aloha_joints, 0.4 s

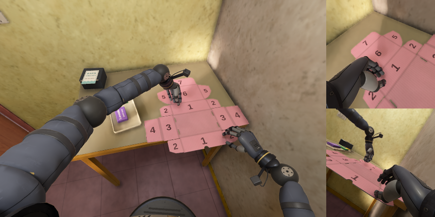R joints -24 22 13 107 98 -39 -71, 436 -263 839, 50 42 -76, 70 31 64, 27, tips 15 26 125, 21 67 126, 4 68 125, -12 68 122, -28 71 109. L joints 63 5 -71 49 65 -59 39, 630 -47 849, -38 -30 -88, -92 18 34, 12, tips 15 -33 124, 21 -61 125, 4 -61 125, -12 -61 122, -28 -63 110. Torso joints 739. Base. Head 3 52. Camera 124 4 1443, 61 4 -79, 6 -100 0
[1.094, 0.086, -1.237, 0.862, 1.133, -1.038, 0.683, 0.13, 0.015, -0.033, 0.124, 0.021, -0.061, 0.125, 0.004, -0.061, 0.125, -0.012, -0.061, 0.122, -0.028, -0.063, 0.110, -0.411, 0.379, 0.230, 1.865, 1.718, -0.677, -1.236, 0.28, 0.015, 0.026, 0.125, 0.021, 0.067, 0.126, 0.004, 0.068, 0.125, -0.012, 0.068, 0.122, -0.028, 0.071, 0.109, 0.739, 0.000, 0.000, 0.000, 0.061, 0.916]

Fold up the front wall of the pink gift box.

[1.093, 0.085, -1.237, 0.860, 1.132, -1.036, 0.684, 0.13, 0.015, -0.033, 0.124, 0.021, -0.061, 0.125, 0.004, -0.061, 0.125, -0.012, -0.061, 0.122, -0.028, -0.063, 0.110, -0.392, 0.212, 0.344, 1.642, 2.105, -1.043, -1.777, 0.28, 0.015, 0.026, 0.125, 0.021, 0.068, 0.126, 0.004, 0.068, 0.126, -0.012, 0.069, 0.122, -0.028, 0.071, 0.109, 0.739, 0.000, 0.000, 0.000, 0.061, 0.916]
